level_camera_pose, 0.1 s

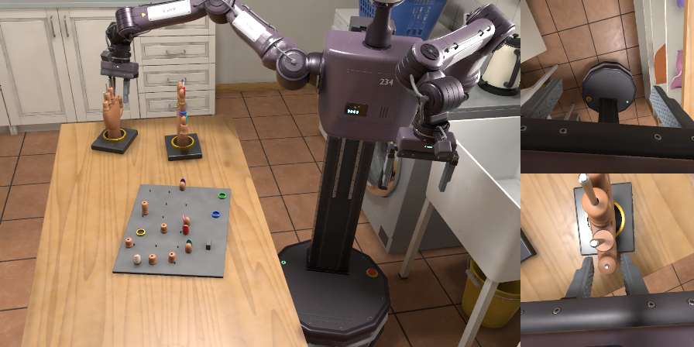R -418 819 1500, -6 95 -30, -98 0 18, 33. L 371 645 876, 0 100 0, -99 0 11, 110. Base. Camera 1829, 3 59 81, 100 -6 0
R395705625494595470402500518033 L593661469500600500401500511110 B500500500

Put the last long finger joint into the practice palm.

R395704625494595470402500518033
